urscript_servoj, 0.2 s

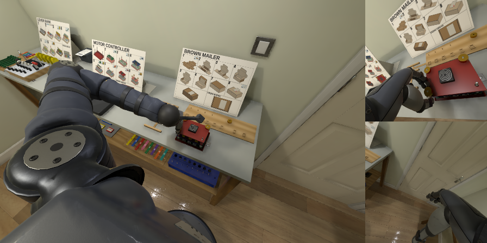R joints -8 65 54 127 80 -105 16, 357 -452 331, 0 0 -100, 100 0 0, 96, tips 15 -12 123, 21 106 124, 4 106 125, -13 107 122, -28 104 102. L joints 79 72 -107 136 32 -83 109, 405 305 93, -2 -3 -100, -84 -55 3, 30, tips 15 -24 125, 24 -69 125, 7 -70 125, -10 -40 66, -21 -39 60. Torso joints 731. Base. Head 38 50. Camera 110 48 618, 50 40 -77, 62 -78 0
servoj([-0.1471, 1.1406, 0.9466, 2.2084, 1.3896, -1.8293, 0.2825]) # right
rq_move(0) # right
set_thumb([0.015, -0.012, 0.123]) # right
set_index([0.021, 0.106, 0.124]) # right
set_middle([0.004, 0.106, 0.125]) # right
set_ring([-0.013, 0.107, 0.122]) # right
set_little([-0.028, 0.104, 0.102]) # right
servoj([1.3818, 1.2588, -1.8690, 2.3823, 0.5656, -1.4459, 1.9003]) # left
rq_move(175) # left
set_thumb([0.015, -0.024, 0.125]) # left
set_index([0.024, -0.069, 0.125]) # left
set_middle([0.007, -0.070, 0.125]) # left
set_ring([-0.010, -0.040, 0.066]) # left
set_little([-0.021, -0.039, 0.060]) # left
set_torso([0.731])
set_base([0.000, 0.000, 0.0000])
set_head([0.6698, 0.8801])

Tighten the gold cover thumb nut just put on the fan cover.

servoj([-0.1466, 1.1400, 0.9488, 2.2099, 1.3908, -1.8315, 0.2831]) # right
servoj([1.3763, 1.1120, -1.8332, 2.3218, 0.7213, -1.7071, 2.2557]) # left
set_base([0.000, 0.000, 0.0004])
set_head([0.6670, 0.8802])
